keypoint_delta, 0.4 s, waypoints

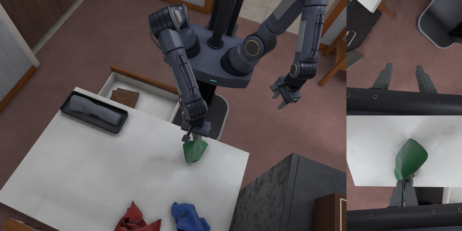R 143 972 417, 14 99 -6, -92 15 36, 4. L 508 917 570, 0 100 0, -24 0 97, 45. Base. Camera 1940, 4 88 47, 100 -5 0

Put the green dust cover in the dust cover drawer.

R370606553559473474555489476 L499500500 B500500500
